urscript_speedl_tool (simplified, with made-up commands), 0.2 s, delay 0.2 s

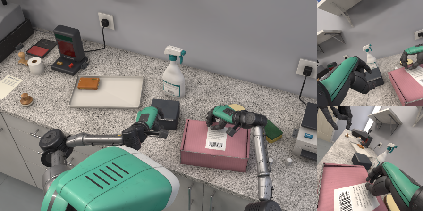R 155 1180 1024, -34 92 18, -58 -36 73, 3, tips 15 38 123, 21 55 125, 4 57 125, -13 58 122, -28 60 109. L -38 1084 967, 38 83 41, -6 47 -88, 13, tips 15 -27 124, 15 -67 125, 6 -43 74, -10 -41 66, -21 -39 60. Base. Camera 1295, -3 72 70, 100 5 0

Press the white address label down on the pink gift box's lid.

right: speedl(in_tool([-0.002, -0.007, 0.017, 0.00, 0.00, 0.00]), a=5)
right: rq_move(246)
right: set_thumb([0.001, 0.003, 0.006])
right: set_index([0.000, -0.008, 0.000])
right: set_middle([-0.006, 0.001, 0.000])
right: set_ring([0.000, 0.000, 0.000])
right: set_little([0.000, 0.000, 0.000])
left: speedl(in_tool([0.000, 0.000, 0.000, 0.00, 0.00, 0.00]), a=5)
left: rq_move(220)
left: set_thumb([0.000, 0.000, 0.000])
left: set_index([0.000, 0.000, 0.000])
left: set_middle([0.000, 0.000, 0.000])
left: set_ring([0.000, 0.000, 0.000])
left: set_little([0.000, 0.000, 0.000])
set_base([0.000, 0.000, 0.00])
